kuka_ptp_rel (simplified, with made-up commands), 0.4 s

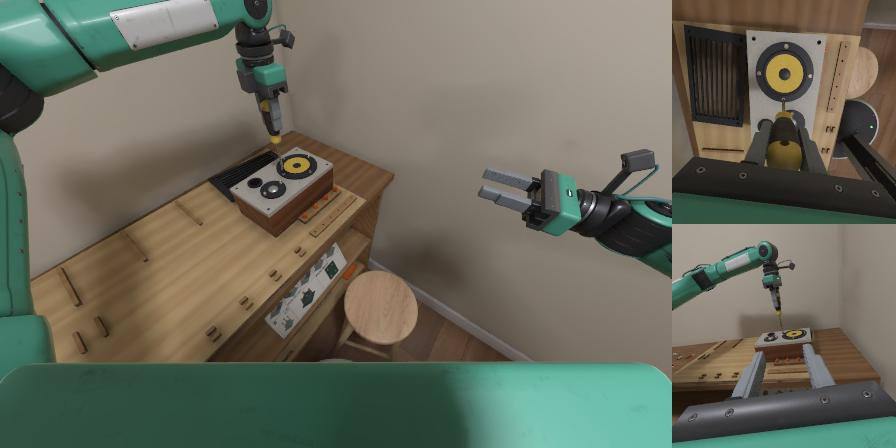R joints 111 101 -117 133 -3 27 86, 448 -283 268, 50 87 0, 87 -50 0, 48. L joints 113 28 -101 78 110 -94 4, 664 152 277, 0 0 -100, -70 -71 0, 33. Torso joints 552. Base. Head 0 50. Camera 130 -2 538, 63 0 -77, 0 -100 0

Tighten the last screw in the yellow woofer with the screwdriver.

R: PTP_REL {A1 0.01, A2 0.00, A3 -0.12, A4 -0.01, A5 0.07, A6 0.00, A7 -0.16}
L: PTP_REL {A1 -2.95, A2 0.66, A3 4.78, A4 0.29, A5 -3.12, A6 -2.48, A7 -46.63}
L: GRIP(0.0)
